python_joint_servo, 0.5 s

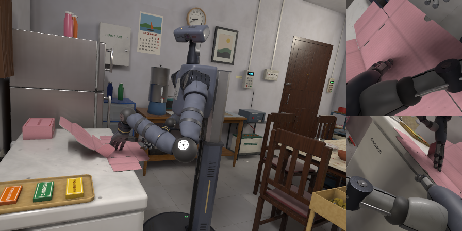R joints -31 46 -45 133 -12 -28 19, 194 -63 797, 17 21 -96, 60 75 27, 96, tips 122 1 32, 27 143 96, 5 153 102, -17 145 98, -39 125 83. L joints 11 42 -28 123 52 -84 -32, 383 194 860, 2 26 -96, -28 93 25, 96, tips 122 -1 32, 27 -145 95, 3 -159 95, -18 -144 97, -39 -119 90. Torso joints 743. Base. Camera 313 1218 1281, -15 -97 -19, -99 13 10
right.servo_j([-0.543, 0.804, -0.793, 2.323, -0.208, -0.490, 0.337])
right.gripper.move(0.096)
right.move_thumb(0.122, 0.001, 0.032)
right.move_index(0.027, 0.143, 0.096)
right.move_middle(0.005, 0.153, 0.102)
right.move_ring(-0.017, 0.145, 0.098)
right.move_little(-0.039, 0.125, 0.083)
left.servo_j([0.197, 0.740, -0.487, 2.150, 0.910, -1.471, -0.550])
left.gripper.move(0.096)
left.move_thumb(0.122, -0.001, 0.032)
left.move_index(0.027, -0.145, 0.095)
left.move_middle(0.003, -0.159, 0.095)
left.move_ring(-0.018, -0.144, 0.097)
left.move_little(-0.039, -0.119, 0.090)
torso.move(0.743)
base.move(0.000, 0.000, 0.000)

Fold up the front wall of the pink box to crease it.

right.servo_j([-0.488, 0.791, -0.816, 2.317, -0.172, -0.520, 0.326])
right.move_thumb(0.122, 0.001, 0.031)
right.move_middle(0.005, 0.154, 0.101)
right.move_ring(-0.018, 0.145, 0.097)
right.move_little(-0.039, 0.125, 0.084)
left.servo_j([0.222, 0.727, -0.519, 2.132, 0.883, -1.514, -0.538])
left.move_thumb(0.122, -0.001, 0.031)
left.move_index(0.027, -0.143, 0.097)
left.move_middle(0.005, -0.152, 0.103)
left.move_little(-0.040, -0.120, 0.087)
